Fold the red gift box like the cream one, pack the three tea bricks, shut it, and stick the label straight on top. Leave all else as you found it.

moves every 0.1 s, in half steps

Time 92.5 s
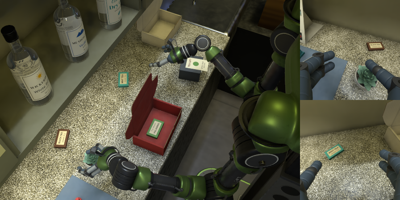C555 R510774507431557544554500584109t500437645i512562646m488563646e618772442 L437774372420557518522500598058t500538645i512463646m488464646e559771342

Re484550515 Le479548501
Re482548516 Le477548502
Re481548518 Le476546500
Re481548518 Le476546500
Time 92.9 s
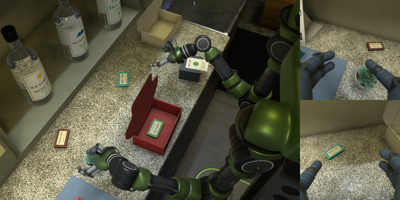C555 R510774507431557544554500584109t500437645i512562646m488563646e615781444 L437774371420557518522500598058t500538645i512463646m488464646e555780342

Re479546519 Le474546502
R501500499e478546520 Le473544500
Re481540518 L503500500e476538500
Re482532516 Le479532501
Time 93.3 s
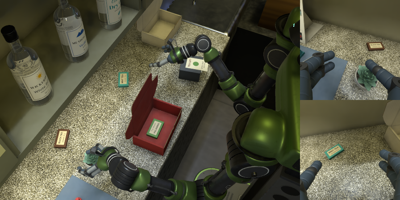C555 R510774507431558544554500584109t500437645i512562646m488563646e611789448 L437774371420557518522500598058t500538645i512463646m488464646e551788342

Re485526514 Le482524501
R503500500e488520511 Le484520501
Re490516509 L501500499
hold
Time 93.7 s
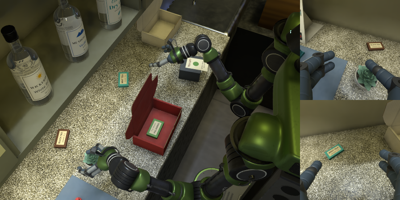C555 R510774507431557544554500584109t500437645i512562646m488563646e609793450 L437774372420557518522500598058t500538645i512463646m488464646e548792342

hold
hold
hold
R473522500500484494500t500499500i500501500 L492506515499500496500t500503500i500497500m500497500
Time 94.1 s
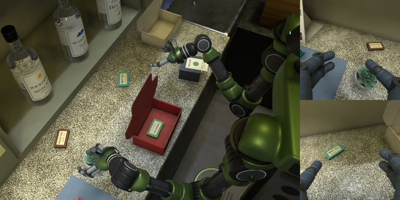C555 R510774507431557544554500584109t500437645i512562646m488563646e609794450 L437774371420557518522500598058t500538645i512463646m488464646e548793342

R443542503502470490500t500498500i500502500m500501500 L482512530498498491500t500504500i500496500m500495500
R419558506501460486500 L474516543496498490500t500505500i500495500m500494500
R415560508502458485500t500498500i500502500m500502500 L471516543495498488500m500496500
R416560506502458485500 L473516544495498488500t500505500i500494500m500495500
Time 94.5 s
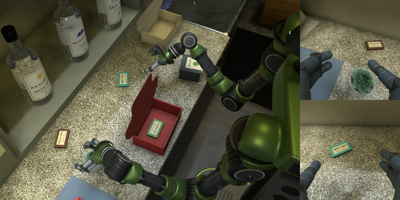C555 R496784507428563528532495595113t500434645i512565646m488564646e600791457 L432777379424563515521501598068t500543645i512458646m488458647e543791344

R419556504502458485500t500498500i500502500m500502500 L474514543496498490500i500496500
R419556504499458484500 L476514541498496489500t500506500i500494500m500494500
R418556505499458484500t500498500i500502500m500502500 L474514540498496489500t500504500i500496500m500496500
R416558506501458486500 L473516541496498490500t500506500i500494500m500494500
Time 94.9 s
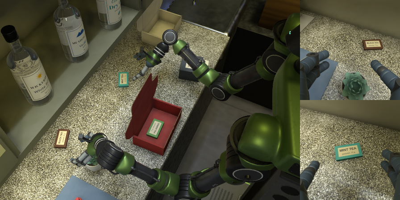C555 R480795508429570509505493600118t500432645i512567646m488567646e586784467 L427780386428569512519502598079t500549645i512453646m488453647e536789348

R422556507501460486500 L471516543495498488500t500503500i500496500m500496500
R448538502502472490500 L473516544495498488500t500506500i500494500m500494500
R477516499 L474514543498498489500t500504500i500496500m500496500
L476514541496498490500t500506500i500494500m500494500
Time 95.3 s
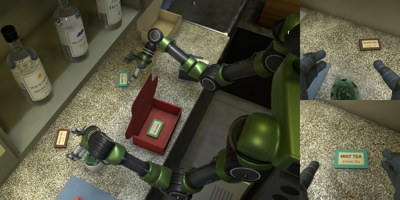C555 R471802508433574498489492599119t500431645i512567646m488567646e575775474 L422784394434574510518503598091t500554645i512447647m488447647e529786352

R504496499500500500500 L476512541496498490500i500496500m500496500
L473514541496498490500t500506500i500494500m500494500
L471516543498498489500t500504500i500496500m500496500
L471518543498498489500t500505500i500494500m500494500
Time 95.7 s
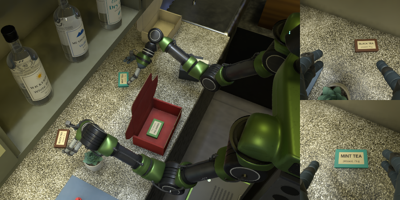C555 R471802508433574498489492599119t500431645i512567646m488567646e575775475 L416787402439579507517504599103t500560646i512441647m488441647e522781356

L471520545495498488500t500504500
L467532552496498490500t500505500i500495500m500495500
L461544561496498490500t500504500i500496500m500496500
L455560569498498491500t500504500i500496500m500496500
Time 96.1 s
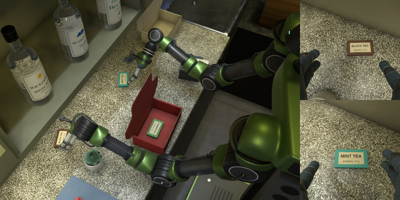C555 R471802508433574499489492599119t500431645i512567646m488567646e575775475 L410794412445583504515506599114t500566646i512435647m488435647e515776362

L453566573498498491500t500503500i500497500
L469550552
L486524526
hold
